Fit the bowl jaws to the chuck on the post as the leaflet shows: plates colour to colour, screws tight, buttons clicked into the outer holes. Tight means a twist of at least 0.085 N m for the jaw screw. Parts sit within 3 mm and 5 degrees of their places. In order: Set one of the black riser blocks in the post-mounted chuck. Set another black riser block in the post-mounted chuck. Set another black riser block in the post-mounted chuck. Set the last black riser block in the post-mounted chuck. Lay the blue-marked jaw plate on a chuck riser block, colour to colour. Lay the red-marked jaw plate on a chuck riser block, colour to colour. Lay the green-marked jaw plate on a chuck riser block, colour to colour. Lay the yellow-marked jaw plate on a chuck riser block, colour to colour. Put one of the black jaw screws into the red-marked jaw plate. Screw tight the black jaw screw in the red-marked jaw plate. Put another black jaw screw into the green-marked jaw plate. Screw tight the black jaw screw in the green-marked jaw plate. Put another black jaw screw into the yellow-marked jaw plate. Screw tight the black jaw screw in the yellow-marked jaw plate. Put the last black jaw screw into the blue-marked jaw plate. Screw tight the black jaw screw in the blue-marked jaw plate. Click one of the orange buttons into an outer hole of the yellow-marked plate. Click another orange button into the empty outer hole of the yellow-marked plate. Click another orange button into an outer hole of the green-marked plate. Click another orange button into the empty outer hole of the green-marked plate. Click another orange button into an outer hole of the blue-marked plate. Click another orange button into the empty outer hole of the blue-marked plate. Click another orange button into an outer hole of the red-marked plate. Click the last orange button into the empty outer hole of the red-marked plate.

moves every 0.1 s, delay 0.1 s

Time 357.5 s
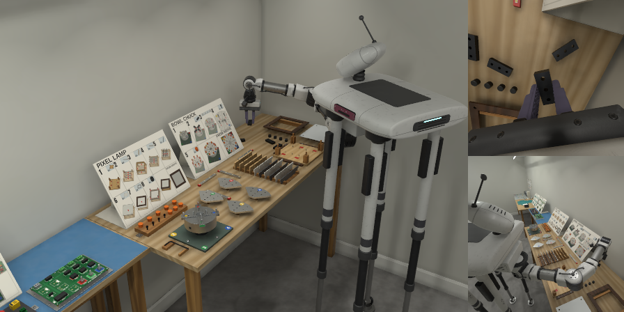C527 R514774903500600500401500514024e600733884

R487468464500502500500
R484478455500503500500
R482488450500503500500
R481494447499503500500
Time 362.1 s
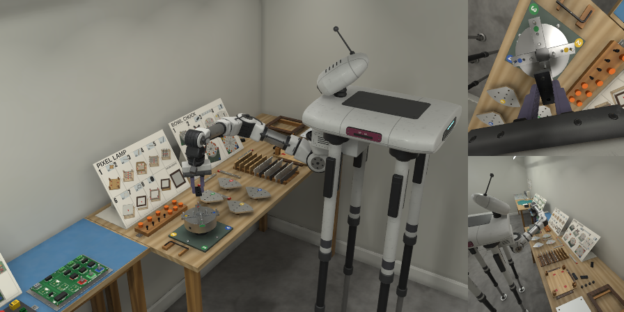C527 R459763687500600500402500481024e505724762

R499522501
R500519500
R501516500
R500509500
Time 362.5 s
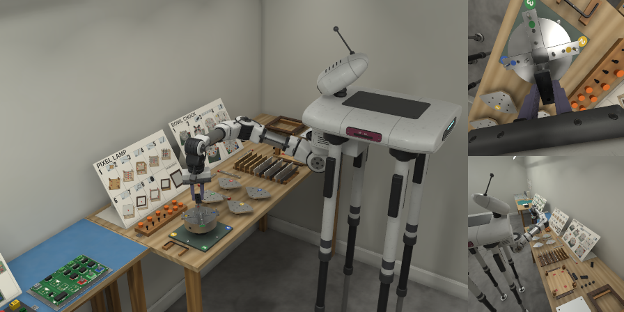C527 R458772688500600500402500481024e504728764

hold
hold
hold
R501503501
R501507501
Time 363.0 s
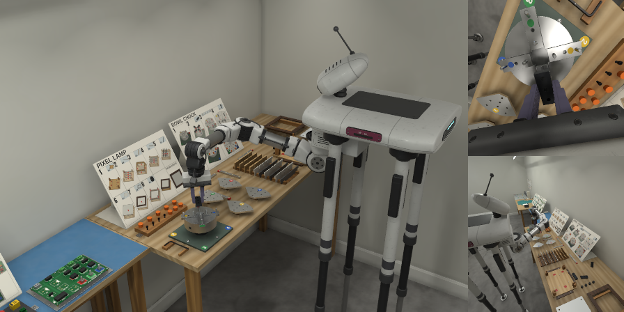C527 R458773688500600500402500481024e504728764

R501509501
R501508500
hold
R500501500
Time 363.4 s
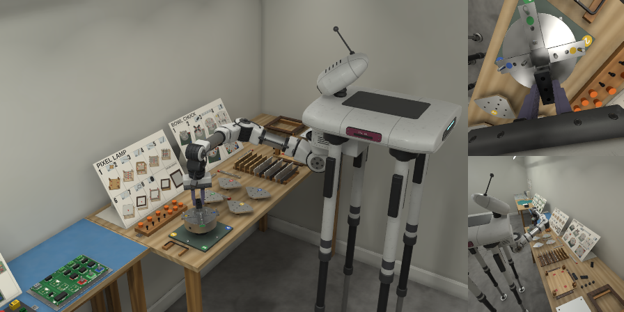C527 R459777688500600500402500482024e504730765

hold
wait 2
R500503500
R500506500
R500508500
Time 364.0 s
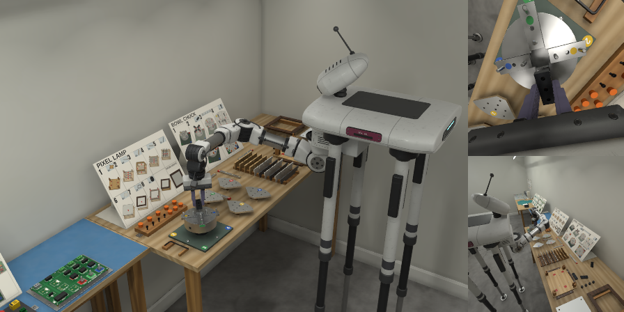C527 R459778688500600500402500482024e503730765

R500507500500500500514
hold
hold
hold
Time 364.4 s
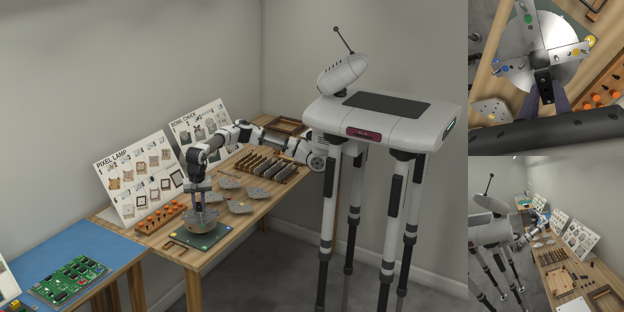C527 R458780688500600500402500481024e503731765

hold
hold
R500499500
R500490500
R501479501
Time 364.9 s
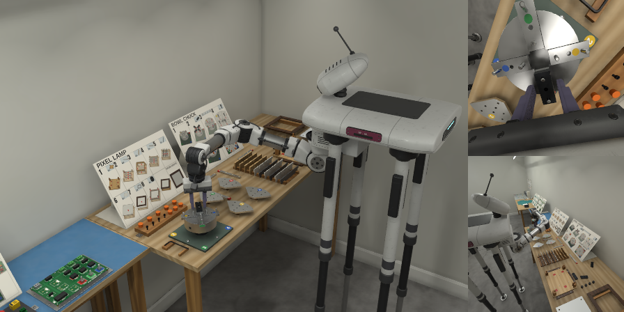C527 R458779688500600500402500482038e503731765

R502468503500501500500
R503462507500503500500
R506466516500506500500
R510474525500510500500
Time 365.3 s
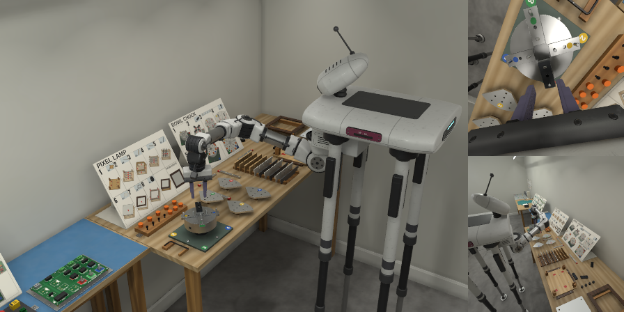C527 R460765691500600500401500486038e506724767

R515485538500514500500
R519493548500518500500
R523498557500521500500
R525498562500523500500
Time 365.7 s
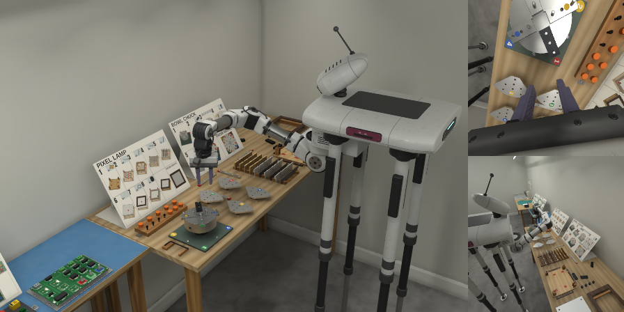C527 R467761710499600500400499510038e515720784

R527499565500524499500
R527500565500524499500
R527500565500524499500
R527500565500525500500
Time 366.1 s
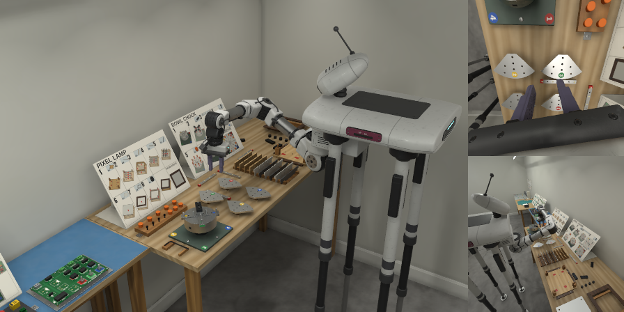C527 R478761736500600500409500543038e533718806

R527499566500525500500
R527500566500524499500
R527500566500524499500
R527500565500524499500
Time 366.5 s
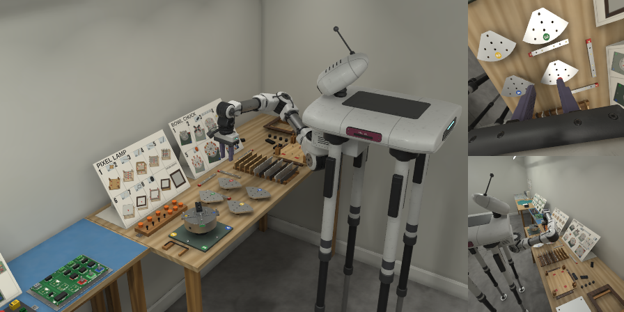C527 R489761763500600500430500571038e557719821

R527500565500524500500
R527500565501524500500
R527500565501524499500
R527500565500524499500
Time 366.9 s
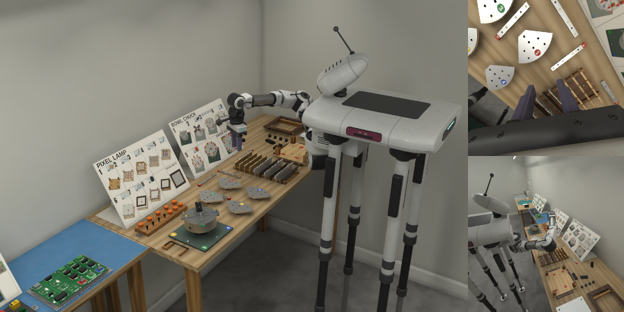C527 R500761790500600500458500591038e580721827

R527500565500524500500e545508504
R527500565501524500500e541507501
R527500564501524499500
R527501564500524499500
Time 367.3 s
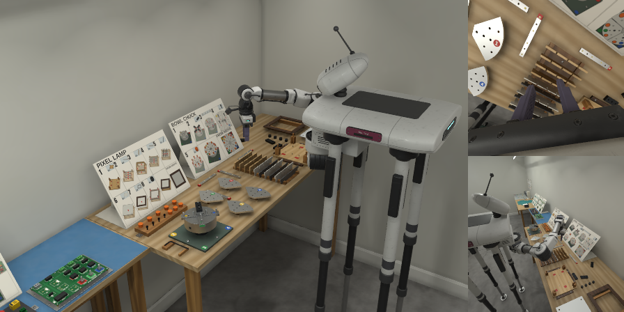C527 R511761817500600500492500600038e598724828

R527500564500524500500
R528500565501524500503
R528500564501524500500
R527501564501524499500
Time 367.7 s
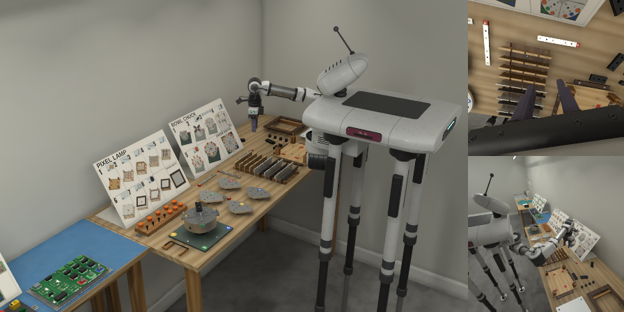C527 R522761843500600500526500597041e608725827

R527501564501524499500
R526501564501524500500
R526503563501524500500
R525506561500523500500
